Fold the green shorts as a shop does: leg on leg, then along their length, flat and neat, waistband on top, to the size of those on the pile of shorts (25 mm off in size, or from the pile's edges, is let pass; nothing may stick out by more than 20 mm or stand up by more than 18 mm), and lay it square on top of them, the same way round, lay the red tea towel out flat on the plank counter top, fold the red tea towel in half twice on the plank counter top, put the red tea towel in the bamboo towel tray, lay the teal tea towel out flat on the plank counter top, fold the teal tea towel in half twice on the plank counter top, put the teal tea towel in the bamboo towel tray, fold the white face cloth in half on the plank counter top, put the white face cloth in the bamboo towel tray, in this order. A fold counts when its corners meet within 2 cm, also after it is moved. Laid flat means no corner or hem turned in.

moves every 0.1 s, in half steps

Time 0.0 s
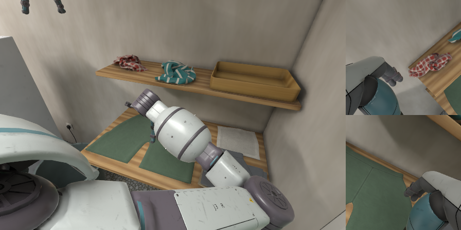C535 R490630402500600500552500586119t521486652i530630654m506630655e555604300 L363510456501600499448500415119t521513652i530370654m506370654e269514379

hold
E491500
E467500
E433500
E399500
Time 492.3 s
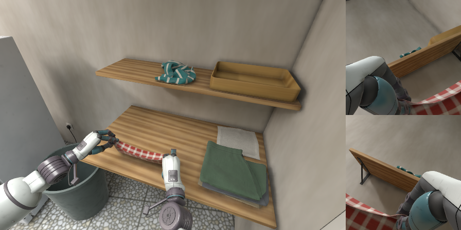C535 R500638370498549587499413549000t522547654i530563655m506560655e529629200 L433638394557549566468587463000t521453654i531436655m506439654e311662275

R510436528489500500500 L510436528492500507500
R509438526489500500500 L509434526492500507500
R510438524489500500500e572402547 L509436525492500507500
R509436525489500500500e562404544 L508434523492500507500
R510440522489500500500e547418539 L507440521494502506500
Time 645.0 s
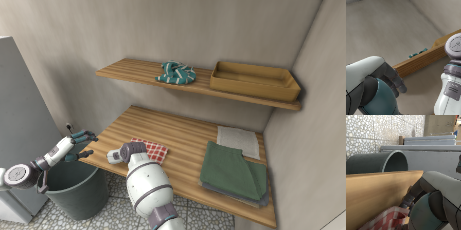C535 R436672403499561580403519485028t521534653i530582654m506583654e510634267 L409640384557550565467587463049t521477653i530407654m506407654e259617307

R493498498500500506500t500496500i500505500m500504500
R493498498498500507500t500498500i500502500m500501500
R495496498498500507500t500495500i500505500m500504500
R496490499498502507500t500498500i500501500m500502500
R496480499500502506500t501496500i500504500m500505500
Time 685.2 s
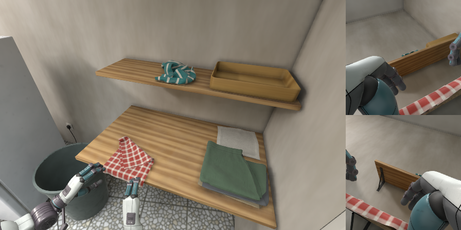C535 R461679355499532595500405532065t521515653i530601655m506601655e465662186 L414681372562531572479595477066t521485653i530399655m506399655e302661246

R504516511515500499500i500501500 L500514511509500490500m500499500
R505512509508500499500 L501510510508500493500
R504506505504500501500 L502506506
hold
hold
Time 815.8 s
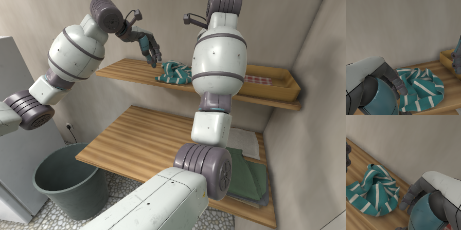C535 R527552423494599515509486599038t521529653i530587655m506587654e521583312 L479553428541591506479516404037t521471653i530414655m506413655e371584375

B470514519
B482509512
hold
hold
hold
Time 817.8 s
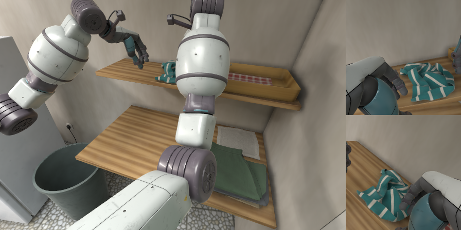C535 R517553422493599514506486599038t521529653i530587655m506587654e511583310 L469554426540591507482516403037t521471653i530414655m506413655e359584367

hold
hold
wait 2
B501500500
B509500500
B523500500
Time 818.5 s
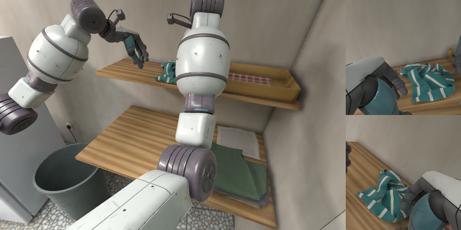C535 R517552423493599515506486599038t521529653i530587655m506587654e511583311 L469553427540591508482516403037t521471653i530414655m506413655e359584368

B539500500
B551500499
B558500499
B558500499
B552500500
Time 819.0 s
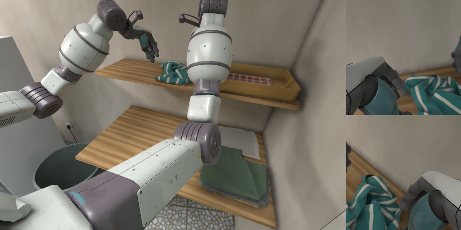C535 R528554451493599514507487599038t521529653i530587655m506587654e520583335 L480555455540591507482515403037t521471653i530414655m506413655e368584392

B540500500
B525500500
hold
hold
hold
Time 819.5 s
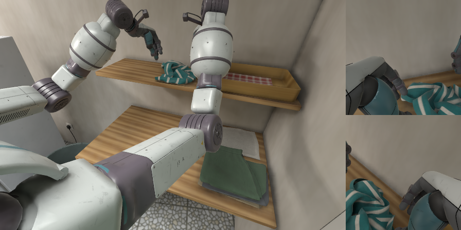C535 R530553458493599514507486599038t521529653i530587655m506587654e524583346 L482554462540591507482516403037t521471653i530414655m506413655e372584403

hold
hold
hold
hold
hold
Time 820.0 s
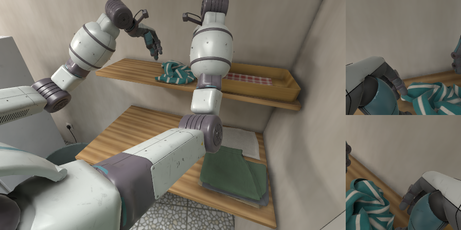C535 R530553458493599514507486599038t521529653i530587655m506587654e524583346 L482554462540591507482516403037t521471653i530414655m506413655e372584403

hold
hold
R500500500500496500500 L499500498501502502500
R499502504501490497500 L501502497502502506500m500501500
R499500504501484497500 L502502493503504508500
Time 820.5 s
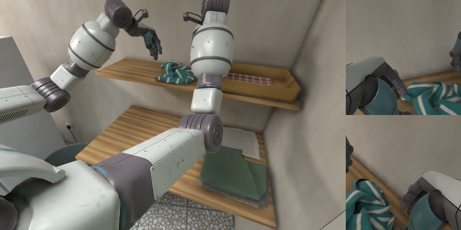C535 R530553458493599515502485599038t521529653i530587655m506587654e524583346 L482554461538592508480516403037t521471653i530414655m506413655e372584403

R499498503501478497500 L502502487503506509500t500499500i500501500m500501500
R500496500503474497500 L501502485503506514500m500501500
R498496501502470495500 L500502483503506516500i500501500
R499498503502468495500 L503504484503508516500t500499500i500501500m500501500
R497498503501470497500 L503506484503508516500t500498500i500502500m500501500
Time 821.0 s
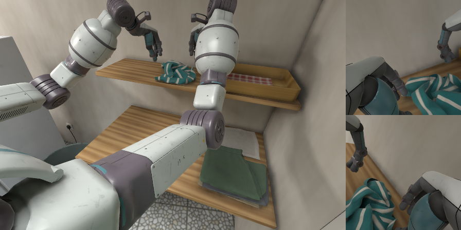C535 R530552458494599515477484596038t521529653i530587655m506587654e525579346 L482555457527596509472517405034t521469653i530415655m506415655e372581404

R497500503501470497500 L503506484505508513500i500501500m500501500
R497500503502470495500 L502504482505508513500i500501500m500502500
R499500503502470495500 L502506482503508516500m500501500
R499498503503470497500 L504506482503506516500i500501500
R499500503503468497500 L505508483504504511500t500499500m500501500
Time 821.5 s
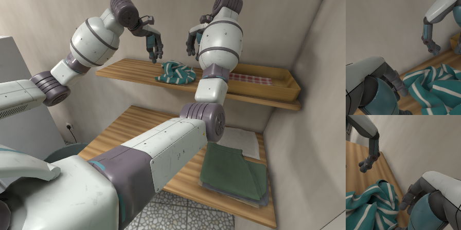C535 R529552459493599515451483586038t521529653i530587655m506587654e524574348 L482557453515598512464517408031t522468653i530417655m506416655e373577405

R499502503501468497500 L505510483502502506500
R499502503501470497500 L503510484
R499502503499470498500 L501510485499498498500t500499500i500501500
R499504503499470498500 L500514483499496496500
R499506503499470498500 L502514482499496496500
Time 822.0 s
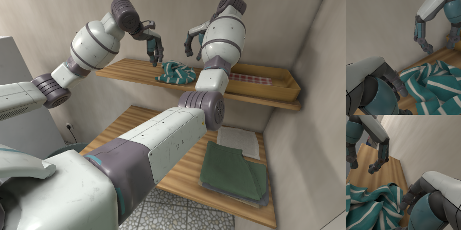C535 R529553460492599514431484570038t521529653i530587655m506587654e523566351 L483559449515598512465517408029t522467653i530417655m506417655e373580404

R499510503501470497500 L505514483499496496500
R501510502502470499500 L505514485499496496500m500501500
R501508502500472500500 L505516485499496496500
R499508503499476498500 L504514486499496496500
R498504501499480498500 L502510489
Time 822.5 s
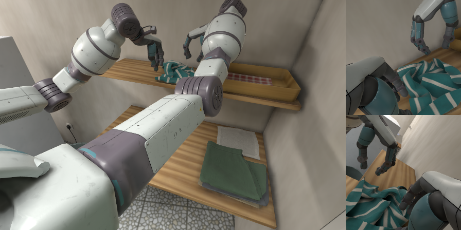C535 R528556460489599512414485549038t521529653i530587655m506587654e520556354 L484563444518598512469517406028t522467653i530418655m506418655e374584403

R500504500499486498500 L502506493499498498500
L501504496
R500502500500498500500
hold
hold
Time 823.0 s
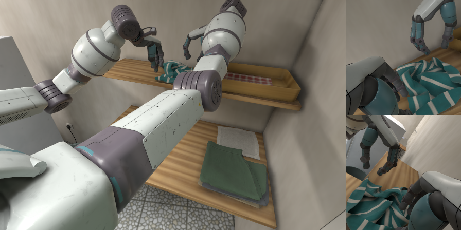C535 R528556460489599511412485544038t521529653i530587655m506587654e519552355 L484564444519598512470517406028t522467653i530418655m506418655e374585402

R501504504500498500500 L501504502499500503500t500499500i500501500
R504508505501494497500t501501500i500499500m500499500 L503510503497498503500e503490503
R506512511503488497500t501502500i500498500 L506516504494496506500e502484506
R507518513503484497500t501507499i500496499m500498499 L506522506493494509500i500501500e502478506
R507522513505482496500t500502500i500498500m500498500 L507524508491494510500t499499500m500501500e506474506
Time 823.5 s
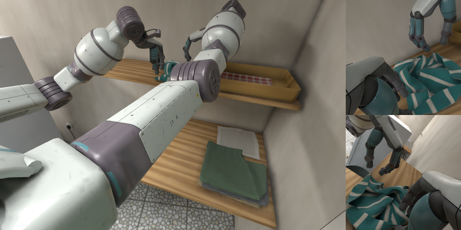C535 R529559462489599512408486536031t522533652i530584654m506586654e517546356 L485568445513599508472511405027t522466653i530419655m506418655e374582403

R508524510505482496500t500504500i500497500 L505526507491494510500e504476505
R506530506503488497500t500498501i500501501m500500501 L501528504494496508500t500499500e498484505
R501524504502494499500t500502500i500498500m500499500 L502524499e491490503
R501532502t500498500i500501500m501500500 L500526500e490504501
R501528504t500498500m501500500 L502524499e493510498
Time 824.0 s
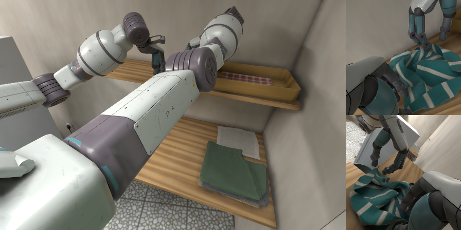C535 R530566464490599514405486528030t522533653i530583655m506584654e514539358 L485574445508600505474507404025t521465653i530419655m506419655e374579404

R503528503 L500522500
R501524502m499500500 L500518500
R500520500m499500500 L498514501
R500514500 L498510501
R500508500
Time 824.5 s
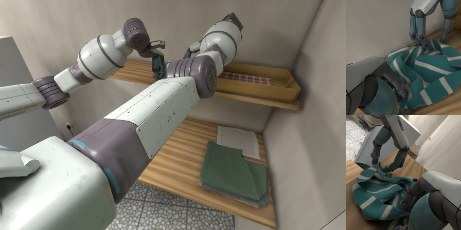C535 R530571464490599514405486528032t521532653i530584655m506584654e515544358 L485578445509600505474507404025t521465653i530419655m506419655e372582404

L500502500
hold
R500498500
hold
Rt500501500i500498500m500498500 Lt500498500i500502500m500502500
Ri500499500m500499500 Lt500495499i500504499
Rt500507499i500496499m500498499 Lt501491498i500506498m500503499
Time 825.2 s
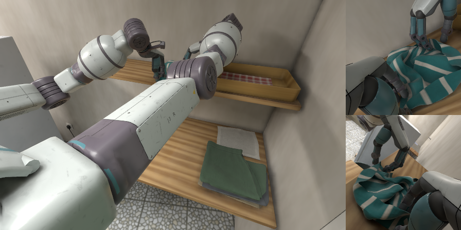C535 R530572464490599514405486528031t522532653i530583655m506583654e515545358 L485578445509600505474507404022t522463653i530421655m506421655e372582403

Rt500502500i500499500m500499500 Lt499500500i501500500m500501500
Rt500502500i500498500m500499500 Lt500503501i500499501m500501500
Rt500498501i500501501 Lt500501500
Lt501493498i499504499m500502499
Rt500506499i500496499m500498500 Lt500499500i500501500m500501500
Rt500501500i500498500m500499500
